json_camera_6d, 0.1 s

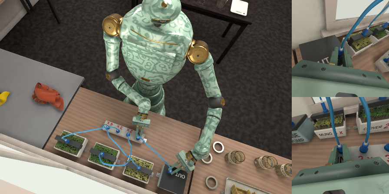R -48 253 1158, -19 98 5, -98 -19 2, 14. L 145 417 1023, -76 62 19, -54 -77 34, 14. Base. Camera 1226, 7 -43 -90
{"right": {"position": [-0.048, 0.253, 1.158], "rotation": [-0.027, 0.041, -0.999, -0.981, -0.191, 0.019], "gripper": 0.014}, "left": {"position": [0.145, 0.417, 1.023], "rotation": [-0.359, -0.156, -0.920, -0.537, -0.772, 0.340], "gripper": 0.014}, "base": [0.000, 0.000, 0.000]}

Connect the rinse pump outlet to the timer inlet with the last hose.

{"right": {"position": [-0.051, 0.261, 1.172], "rotation": [-0.050, 0.083, -0.995, -0.976, -0.218, 0.031], "gripper": 0.000}, "left": {"position": [0.144, 0.426, 1.040], "rotation": [-0.401, -0.134, -0.906, -0.510, -0.789, 0.342], "gripper": 0.000}, "base": [0.000, 0.000, 0.000]}
